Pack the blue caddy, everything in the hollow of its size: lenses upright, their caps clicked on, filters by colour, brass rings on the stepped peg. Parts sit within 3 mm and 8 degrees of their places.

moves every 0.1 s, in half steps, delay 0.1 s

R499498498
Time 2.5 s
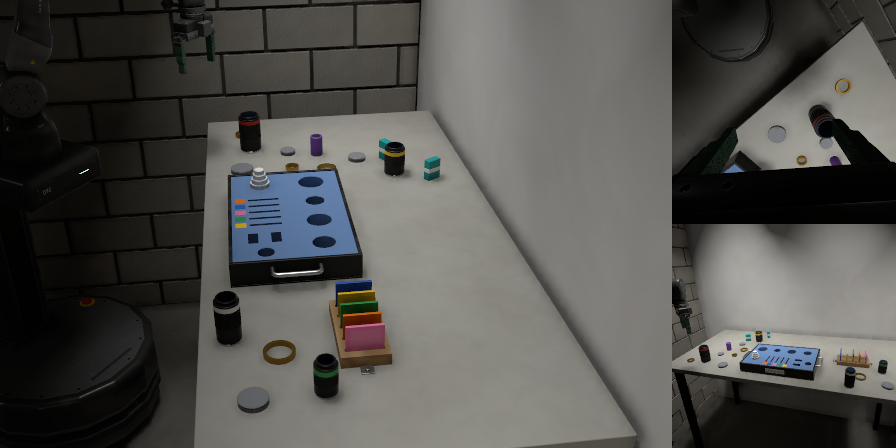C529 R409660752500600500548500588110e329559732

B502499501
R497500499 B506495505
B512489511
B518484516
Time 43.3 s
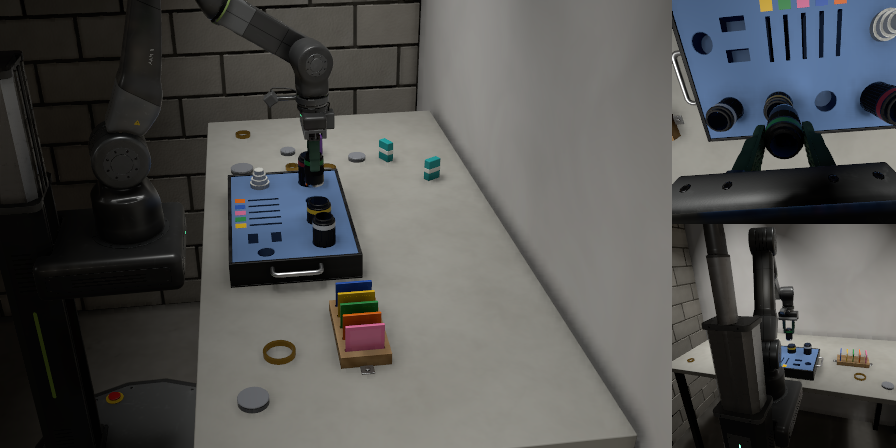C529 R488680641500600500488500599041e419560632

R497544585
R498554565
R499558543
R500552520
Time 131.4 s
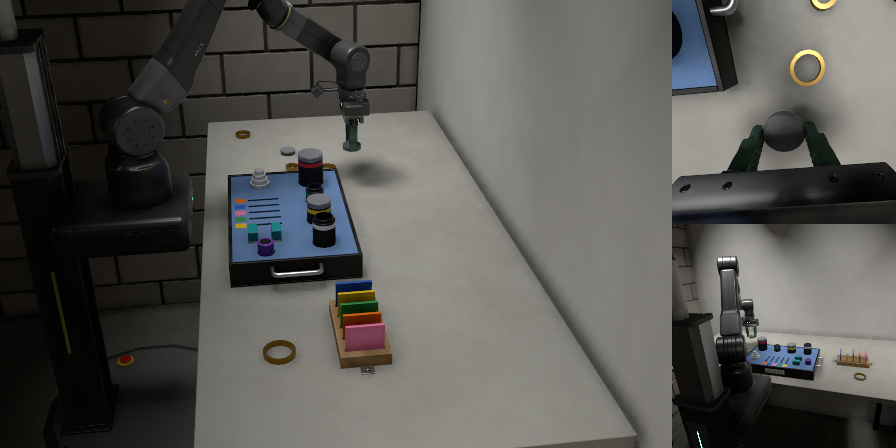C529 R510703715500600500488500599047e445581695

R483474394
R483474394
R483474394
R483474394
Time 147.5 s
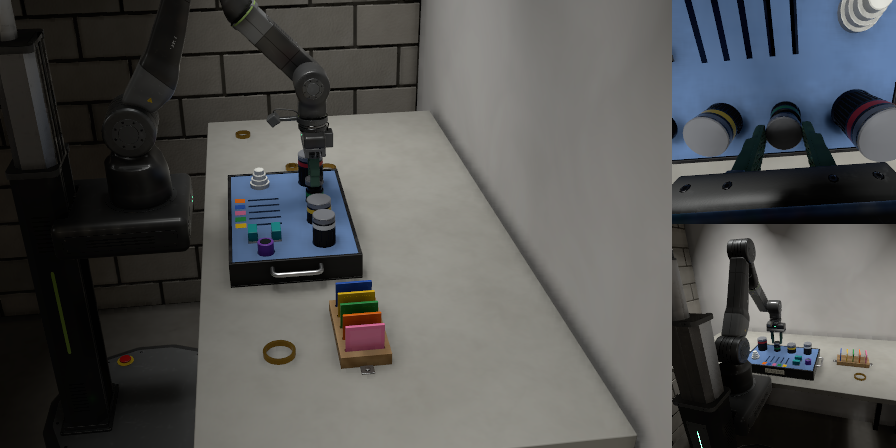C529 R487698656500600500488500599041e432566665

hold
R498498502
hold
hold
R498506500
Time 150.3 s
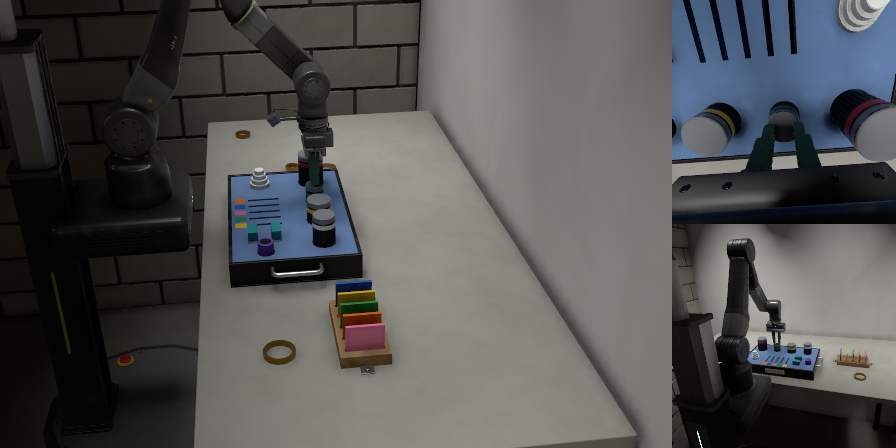C529 R488698656500600500488500599021e432566665

hold
R498500500
R498508500
R498514500
R498510500
hold
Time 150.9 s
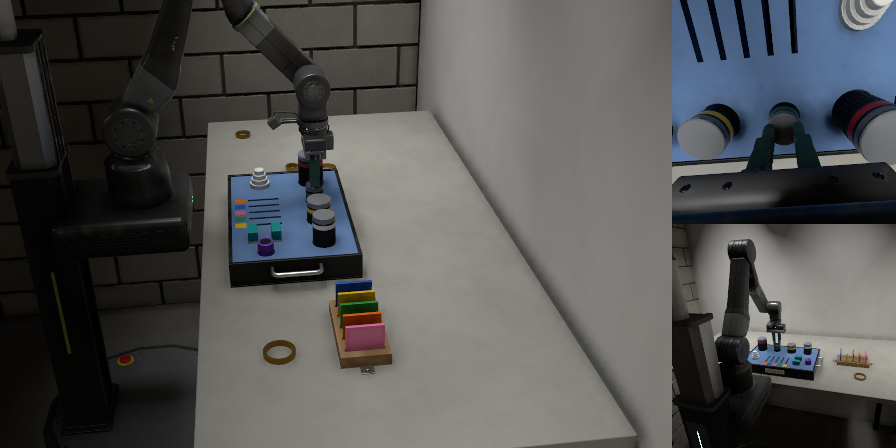C529 R488700656500600500488500599021e434567666

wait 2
R498508500
R498516500
R498524500
R498532500
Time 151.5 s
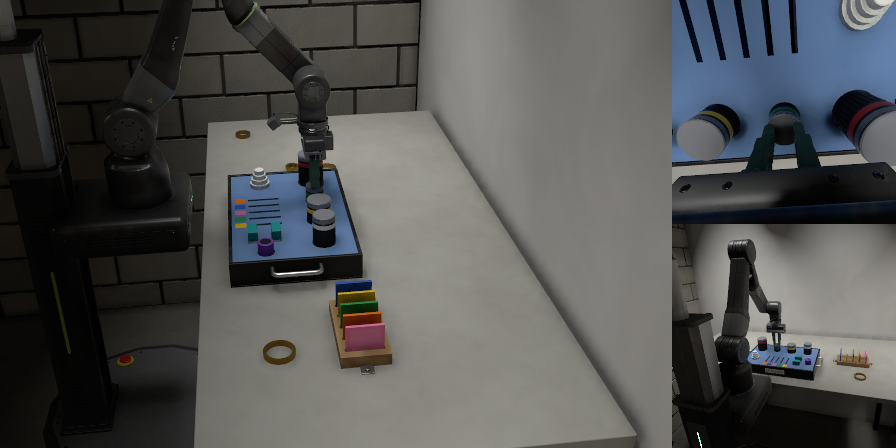C529 R488700656500600500488500599021e434567666

R498534500
hold
hold
R498538500
R498544500
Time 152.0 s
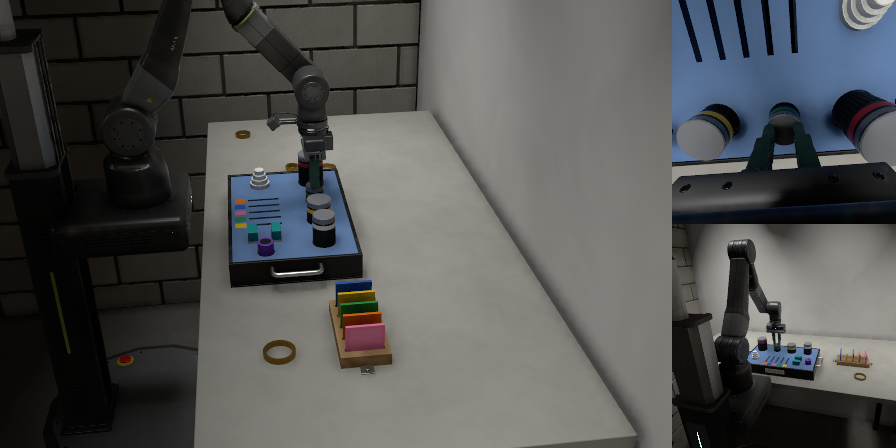C529 R488700656501600500488500599021e434567666

hold
hold
R504502501500500500500
hold
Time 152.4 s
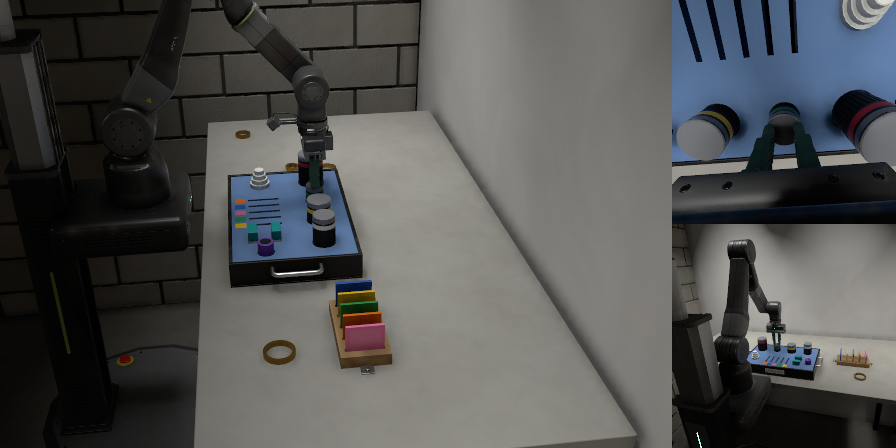C529 R488700656501600500488500599021e434567665

hold
R498502500
hold
R496500499
R494498499
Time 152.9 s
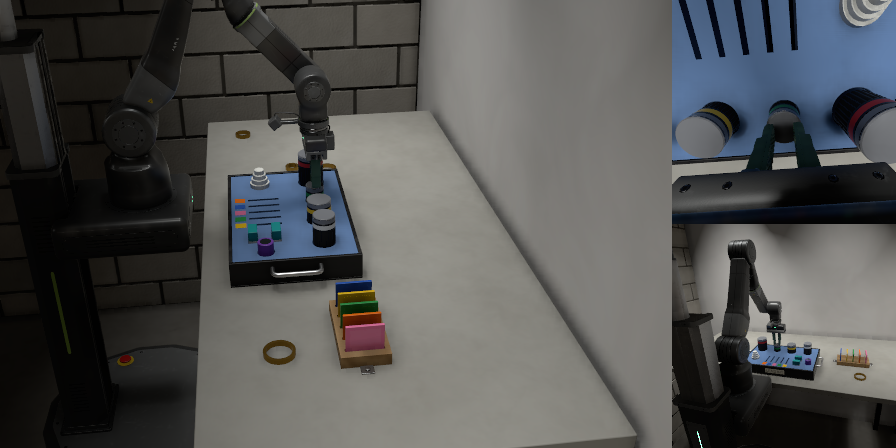C529 R488700656501600500488500599021e434567666

R494496499500500500533
hold
hold
hold
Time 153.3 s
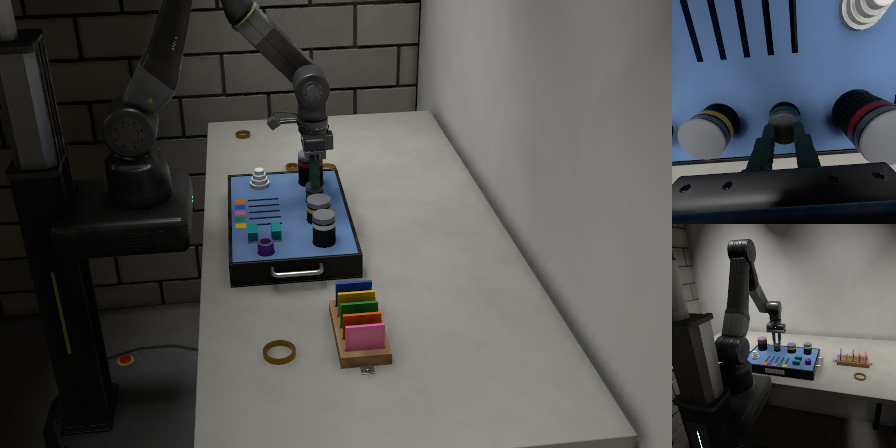C529 R488700656501600500488500599021e433566665

hold
R498498502
hold
hold
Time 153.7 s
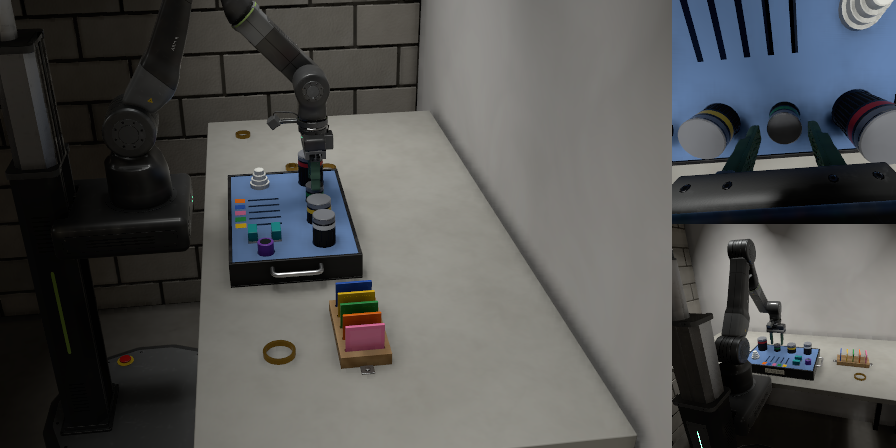C529 R488700656501600500488500599054e433566665

R498506500
R498518500
R498518500500500500479
R498510500
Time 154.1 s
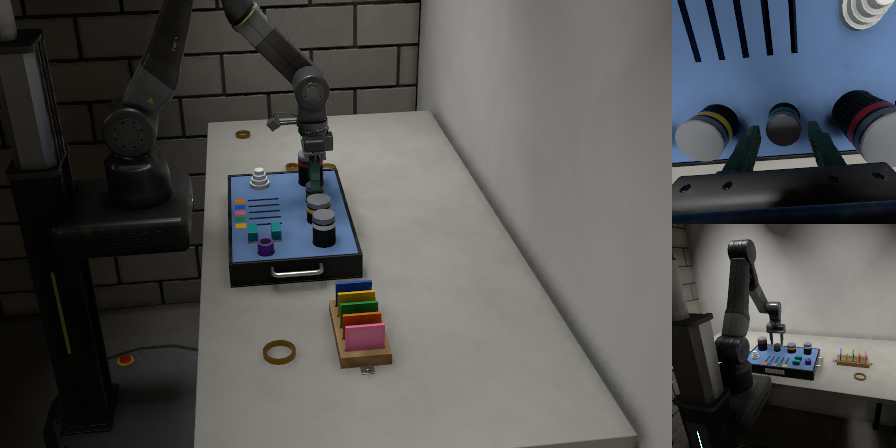C529 R488701656501600500488500599054e435567666

hold
hold
hold
hold
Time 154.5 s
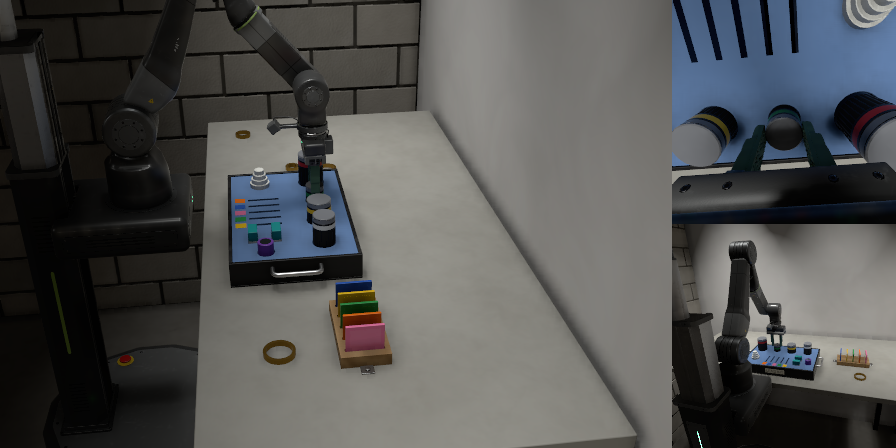C529 R487703656501600500488500599041e436568666

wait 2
R498492500
R498486500
R498488500
hold
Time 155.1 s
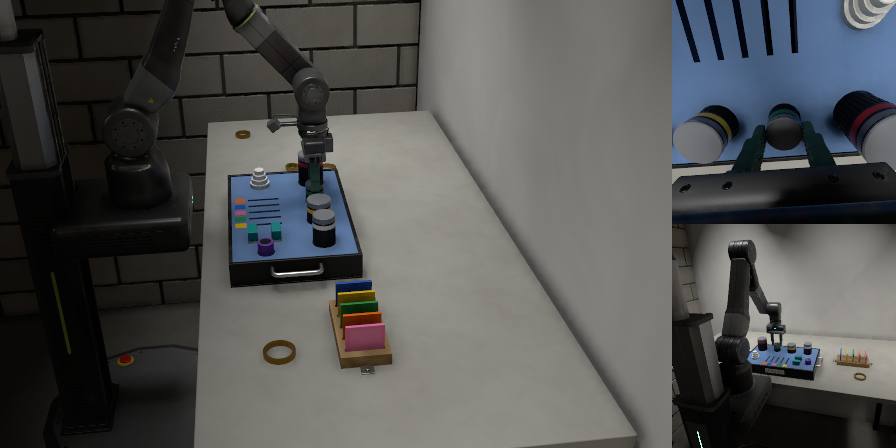C529 R487701656501600500488500599041e434567666

R500498500
hold
R498498500
hold
R498504500
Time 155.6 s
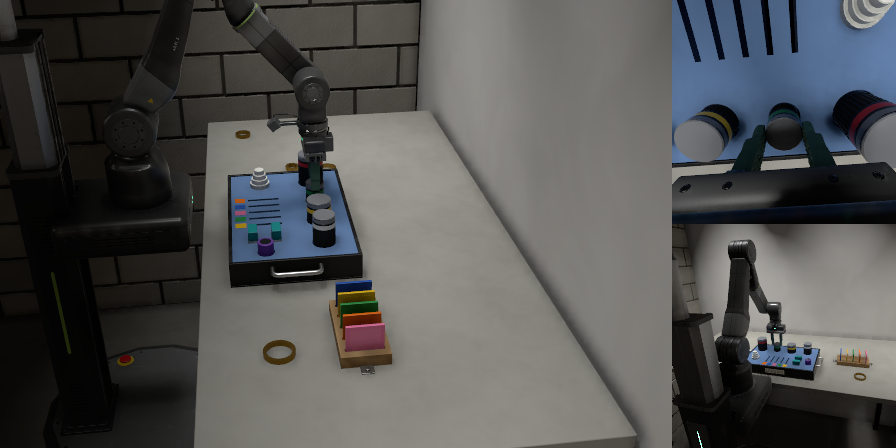C529 R488701656501600500488500599041e434567666

R498512500500500500513
hold
hold
hold
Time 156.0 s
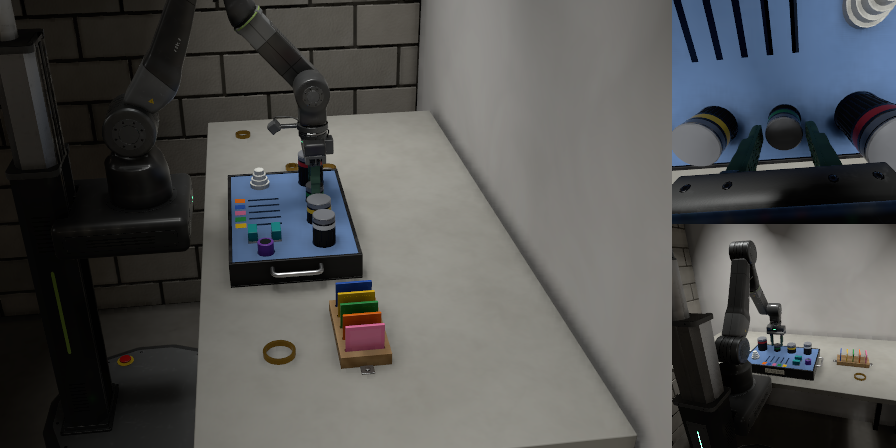C529 R488703656501600500488500599054e436568666

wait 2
R498476498
R500452490500500500466
R506440458
R515442426
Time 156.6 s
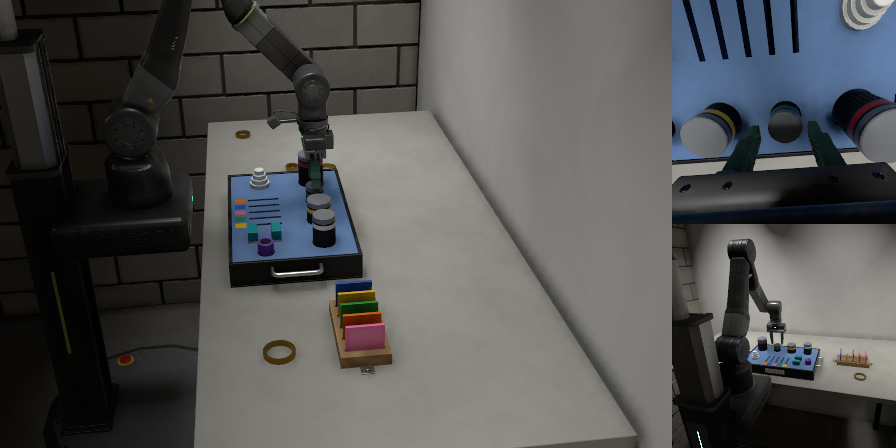C529 R488698655501600500488500599054e432566665

R520456402
R521472394
R522488390
R523494388
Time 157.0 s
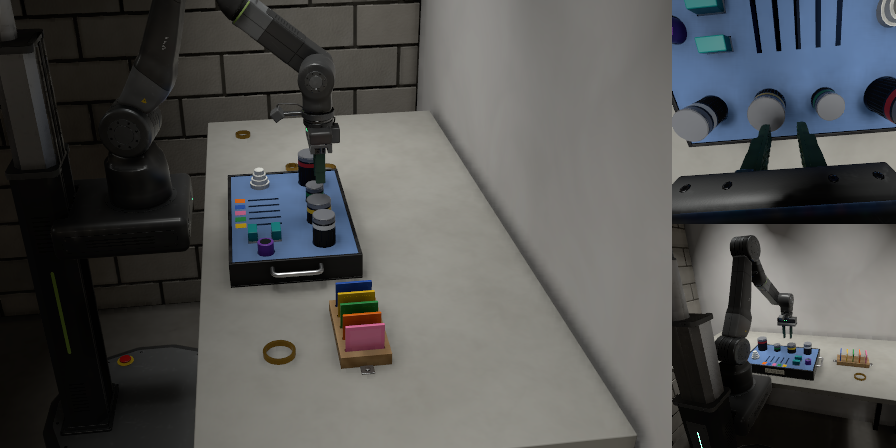C529 R493688633501600501488499599020e430565654

R523496388
R523498388498498500500
R523500388
R522500390
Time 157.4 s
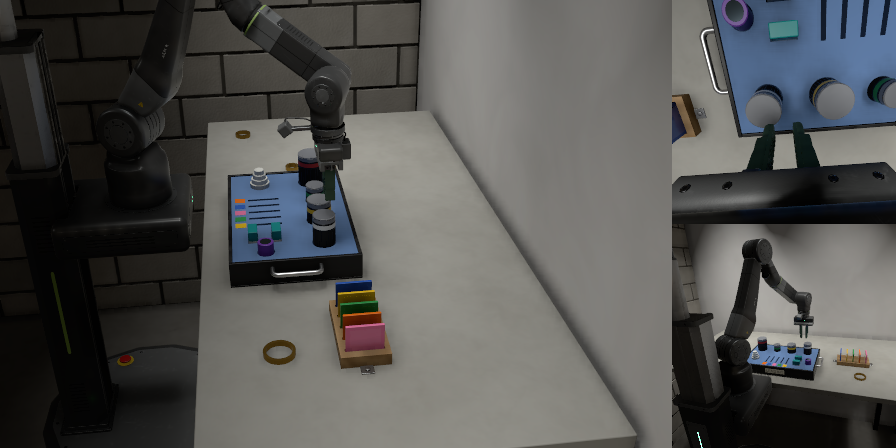C529 R498687609500600500487500599020e437570642

R520500390
R522502390
R522508390
R522514392
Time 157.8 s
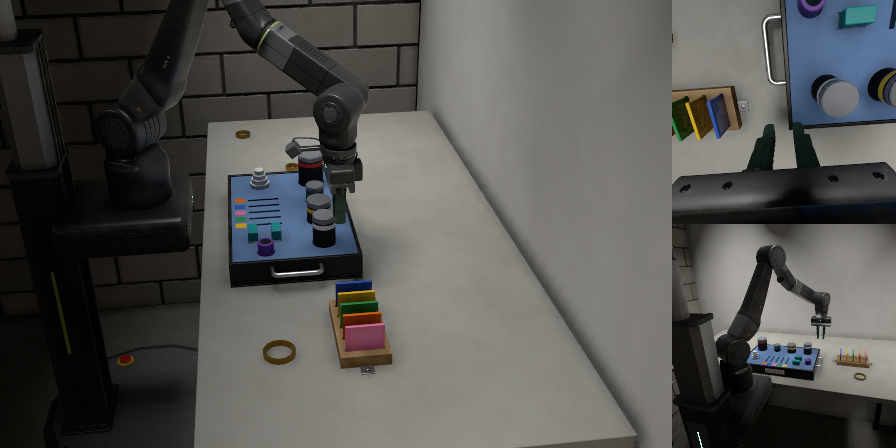C529 R502688587500600500487500599020e442575633

R519526398500500502500
R517538407
R513546437
R506544469
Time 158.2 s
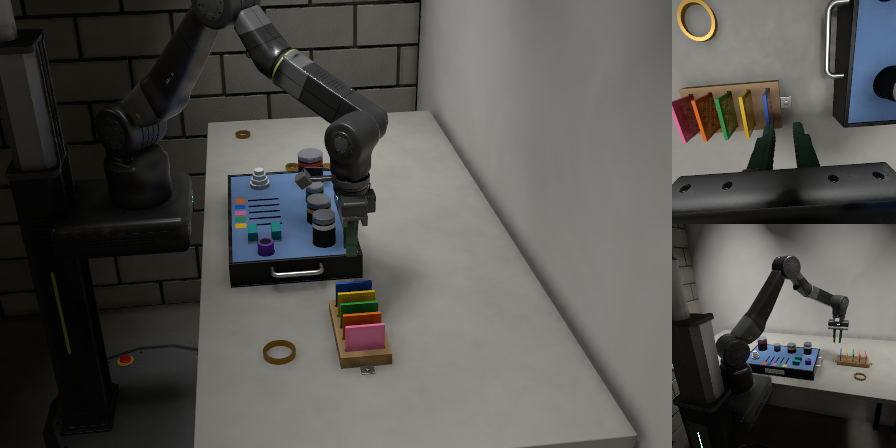C529 R507694565499600501487499599020e450586619

R500526490
hold
R498498502
hold
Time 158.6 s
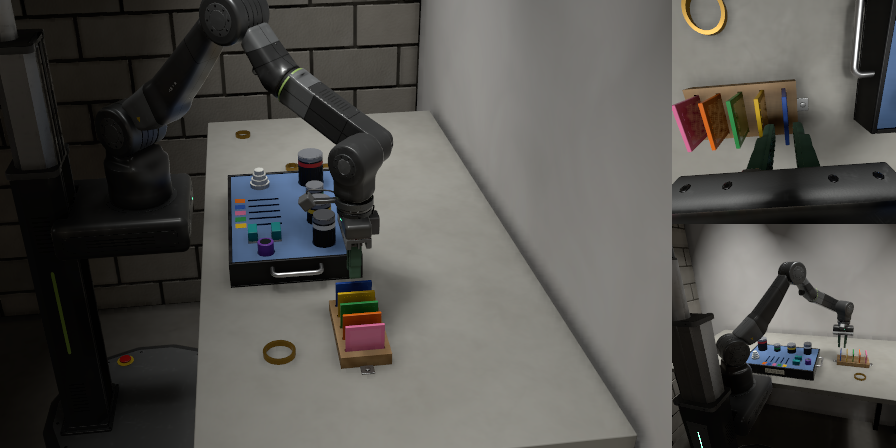C529 R508700560499600500487499599020e453591615

hold
hold
R497498504
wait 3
R499512504
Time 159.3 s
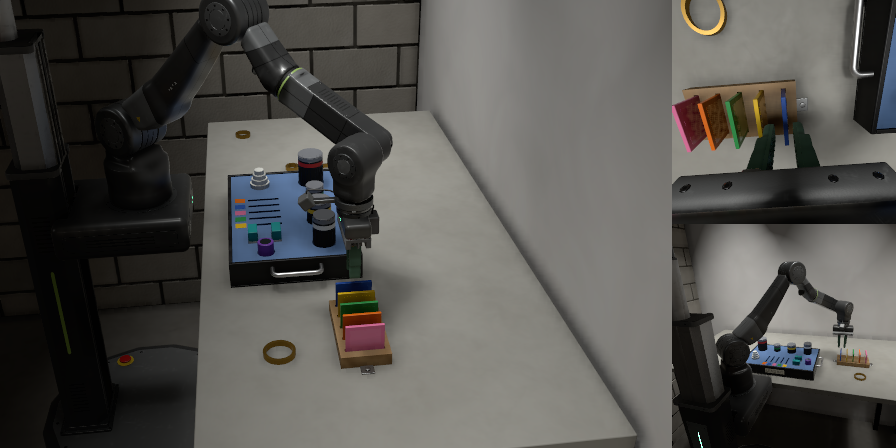C529 R508700560499600500487500599020e453591615

R499528504498500498500
R499538504
R497536504500502500500
R498532502
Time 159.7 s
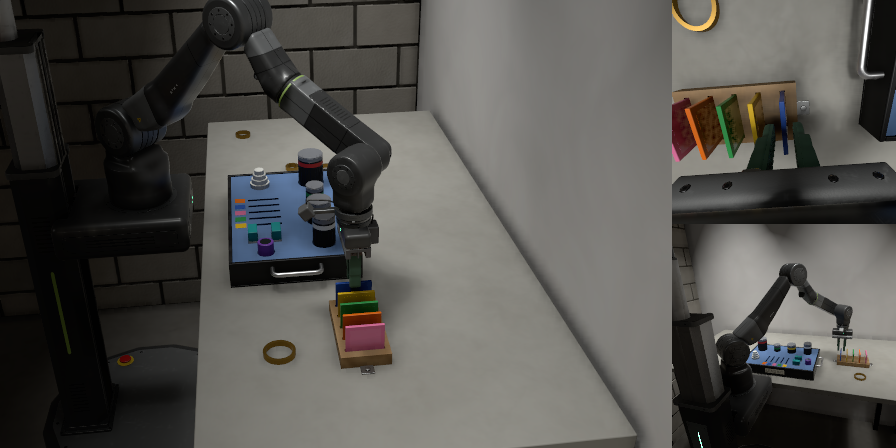C529 R508707561500600500487500599020e455593615

R498524502
R498512502
hold
hold
